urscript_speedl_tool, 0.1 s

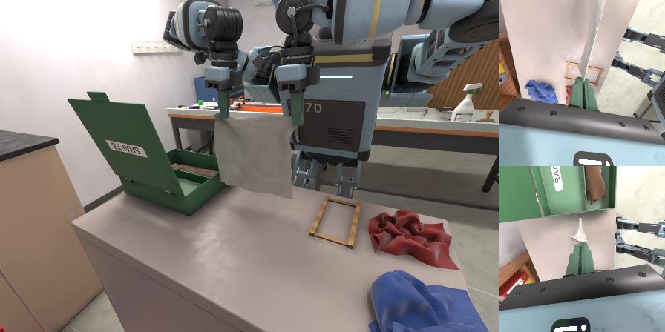R -75 140 625, -9 100 5, 38 -1 93, 2. L 107 142 527, 5 100 -2, 49 0 87, 2. Base. Camera 420, -2 44 90, 100 5 0

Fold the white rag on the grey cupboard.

speedl(in_tool([-0.003, -0.005, 0.002, 0.01, 0.03, 0.04]), a=5) # right
rq_move(249) # right
speedl(in_tool([0.000, 0.000, 0.000, 0.00, 0.00, 0.00]), a=5) # left
rq_move(248) # left
set_base([0.000, 0.000, 0.00])
